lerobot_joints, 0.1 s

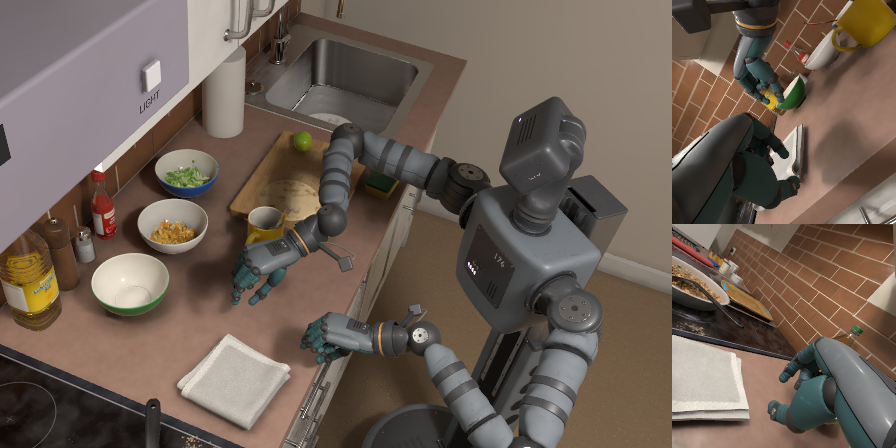R joints 94 54 -93 116 29 -57 76, 561 -133 116, 49 7 -87, 86 12 49, 14, tips 15 26 124, 15 67 126, 7 44 74, -10 40 66, -22 40 59. L joints 65 41 -75 127 19 -56 43, 464 -15 62, 52 -17 -84, -55 68 -48, 13, tips 15 -27 124, 15 -67 125, 7 -44 74, -10 -40 66, -22 -39 60. Torso joints 700. Camera 868 664 1116, -38 -63 -68, -90 41 12
{"right_j1.pos": 93.7, "right_j2.pos": 53.6, "right_j3.pos": -93.4, "right_j4.pos": 115.7, "right_j5.pos": 29.1, "right_j6.pos": -56.5, "right_j7.pos": 75.6, "right_grip.pos": 15, "right_thumb_x.pos": 15.0, "right_thumb_y.pos": 26.1, "right_thumb_z.pos": 124.3, "right_index_x.pos": 15.1, "right_index_y.pos": 67.3, "right_index_z.pos": 125.8, "right_middle_x.pos": 6.6, "right_middle_y.pos": 43.5, "right_middle_z.pos": 73.8, "right_ring_x.pos": -9.8, "right_ring_y.pos": 40.1, "right_ring_z.pos": 66.2, "right_little_x.pos": -21.8, "right_little_y.pos": 39.5, "right_little_z.pos": 59.0, "left_j1.pos": 64.7, "left_j2.pos": 40.9, "left_j3.pos": -74.7, "left_j4.pos": 127.3, "left_j5.pos": 19.5, "left_j6.pos": -55.7, "left_j7.pos": 43.1, "left_grip.pos": 14, "left_thumb_x.pos": 15.0, "left_thumb_y.pos": -27.1, "left_thumb_z.pos": 124.2, "left_index_x.pos": 15.2, "left_index_y.pos": -66.9, "left_index_z.pos": 125.1, "left_middle_x.pos": 6.6, "left_middle_y.pos": -43.8, "left_middle_z.pos": 73.6, "left_ring_x.pos": -10.0, "left_ring_y.pos": -40.3, "left_ring_z.pos": 66.2, "left_little_x.pos": -21.6, "left_little_y.pos": -38.9, "left_little_z.pos": 59.7, "t1.pos": 699.8}

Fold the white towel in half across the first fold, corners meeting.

{"right_j1.pos": 99.4, "right_j2.pos": 53.1, "right_j3.pos": -93.5, "right_j4.pos": 116.6, "right_j5.pos": 36.5, "right_j6.pos": -60.2, "right_j7.pos": 73.4, "right_grip.pos": 15, "right_thumb_x.pos": 15.2, "right_thumb_y.pos": 26.2, "right_thumb_z.pos": 124.3, "right_index_x.pos": 15.0, "right_index_y.pos": 67.0, "right_index_z.pos": 125.8, "right_middle_x.pos": 6.4, "right_middle_y.pos": 43.9, "right_middle_z.pos": 73.4, "right_ring_x.pos": -9.9, "right_ring_y.pos": 40.1, "right_ring_z.pos": 65.6, "right_little_x.pos": -21.2, "right_little_y.pos": 39.6, "right_little_z.pos": 58.5, "left_j1.pos": 57.3, "left_j2.pos": 38.6, "left_j3.pos": -75.0, "left_j4.pos": 132.7, "left_j5.pos": 1.2, "left_j6.pos": -64.2, "left_j7.pos": 49.0, "left_grip.pos": 14, "left_thumb_x.pos": 14.8, "left_thumb_y.pos": -26.4, "left_thumb_z.pos": 124.0, "left_index_x.pos": 15.1, "left_index_y.pos": -67.2, "left_index_z.pos": 125.0, "left_middle_x.pos": 6.6, "left_middle_y.pos": -43.9, "left_middle_z.pos": 73.8, "left_ring_x.pos": -10.0, "left_ring_y.pos": -40.3, "left_ring_z.pos": 66.3, "left_little_x.pos": -21.1, "left_little_y.pos": -39.0, "left_little_z.pos": 59.0, "t1.pos": 698.5}
